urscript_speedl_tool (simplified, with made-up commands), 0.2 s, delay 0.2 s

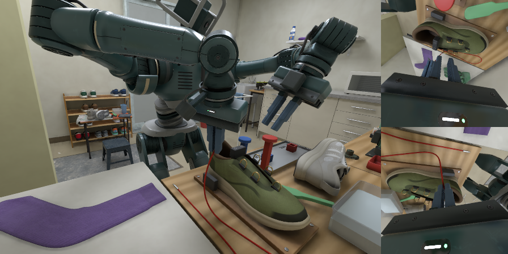R 66 172 386, 9 96 28, -84 -7 53, 5. L 197 114 405, -45 89 -3, 55 25 -80, 16. Base. Camera 1129, 1 31 95, 100 -5 0

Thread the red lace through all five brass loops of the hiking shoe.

right: speedl(in_tool([-0.027, -0.083, -0.027, -0.02, -0.32, 0.61]), a=5)
right: rq_move(255)
left: speedl(in_tool([-0.020, 0.010, 0.025, 0.00, 0.00, 0.00]), a=5)
left: rq_move(219)
set_base([0.000, 0.000, 0.00])
